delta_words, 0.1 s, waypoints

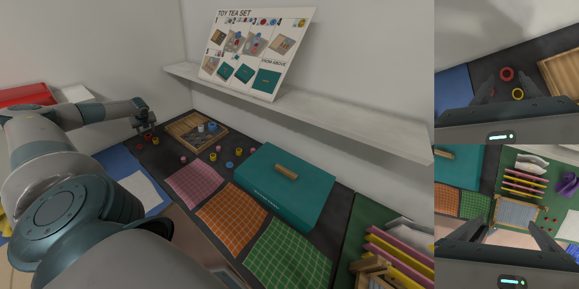R 475 242 -2, 0 100 0, 79 0 -62, 128. L -446 552 735, -29 87 41, 82 0 58, 68. Base. Head 38 42. Camera 1390, 0 67 74, 100 0 0

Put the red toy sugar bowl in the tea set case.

R near 1 tipaway 0 L left 1 down 7 away 2 tipaway 0 B500500500 E495499
